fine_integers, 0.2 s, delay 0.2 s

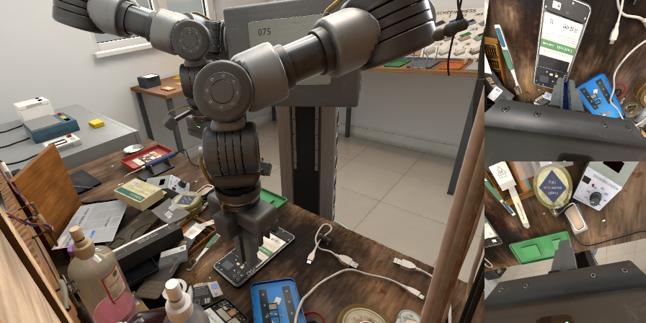R 367 -140 92, 0 0 -100, -42 -91 0, 0. L 589 31 45, 0 0 -100, 37 93 0, 8. Base. Camera 915 199 425, -80 -38 -47, -37 92 -11
36714,-14010,9188,30660,-6791,11,0,58909,3084,4456,5921,30810,48,831,0,0,0

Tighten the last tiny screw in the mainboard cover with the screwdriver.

36732,-13985,9196,30655,-6790,20,0,58978,3071,4136,5146,30959,64,20,5,0,-2
